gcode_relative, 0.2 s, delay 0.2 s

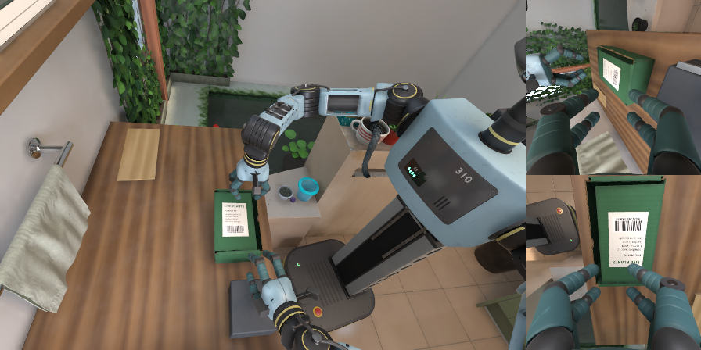R 519 -179 157, 1 0 -100, 98 -20 1, 38, tips 18 -27 131, 19 27 131, -19 27 131, -19 -27 131. L 552 37 157, 6 -87 -49, 9 49 -87, 39, tips 18 28 131, 19 -28 131, -19 -28 131, -19 28 131. Base. Camera 707 202 743, -33 -56 -76, -94 30 18

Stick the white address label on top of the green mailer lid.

T1 G91 G1 X-10.1 Y-15.1 Z8.5 A0.0 B0.0 C0.0 S49.9
T1 M100 (thumb) 0.0 -1.2 0.6
T1 M100 (index) 0.0 1.5 0.0
T1 M100 (middle) 0.0 1.4 0.0
T1 M100 (ring) 0.0 -1.6 0.0
